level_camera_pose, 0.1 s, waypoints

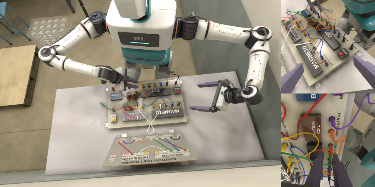R -105 896 411, 51 85 14, 3 -18 98, 21. L 230 802 286, -60 75 27, 42 0 91, 125. Base. Camera 1017, -8 93 36, 100 9 0
R474724353551585514503482598021 L558700321440575527542500591125 B500500500

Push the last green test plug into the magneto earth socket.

R450725344510594532531467589021 L557700321
